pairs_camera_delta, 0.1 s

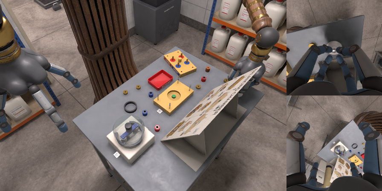R -288 24 569, 5 63 78, 72 -56 41, 195, tips 0 -110 179, 109 0 179, 0 109 179, -109 0 179. L 489 -45 998, -3 66 75, 98 18 -12, 25, tips 0 22 179, 23 0 179, 0 -23 179, -23 1 179. Base. Camera 816, -5 -63 -78

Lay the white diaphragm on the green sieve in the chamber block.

R: position x=+0 y=+0 z=+0 thumb thumb_x=+0 thumb_y=+0 thumb_z=+0 index index_x=+0 index_y=+0 index_z=+0 middle middle_x=+0 middle_y=+0 middle_z=+0 | L: position x=+0 y=+8 z=+10 rotation rx=+0.0 ry=+0.0 rz=-0.1 grip=-1 thumb thumb_x=+0 thumb_y=+0 thumb_z=+0 index index_x=-1 index_y=+0 index_z=+0 middle middle_x=+0 middle_y=+0 middle_z=+0 ring ring_x=+0 ring_y=+0 ring_z=+0 | base forward=+0 left=+0 turn_left=+0.0
